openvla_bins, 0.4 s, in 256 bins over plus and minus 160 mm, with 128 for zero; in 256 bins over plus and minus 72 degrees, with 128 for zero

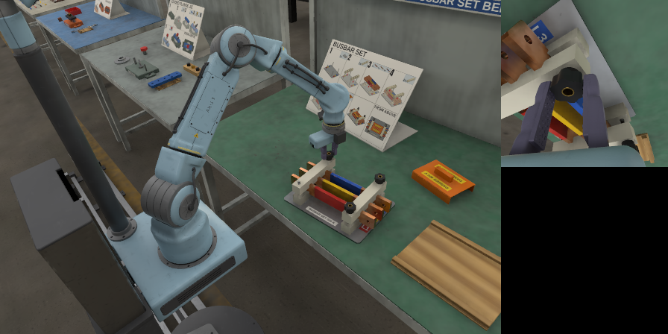R 264 -49 1144, 13 76 63, 89 -37 27, 29. Camera 824, -12 -77 -63

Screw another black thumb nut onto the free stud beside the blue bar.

128 134 121 138 193 182 0
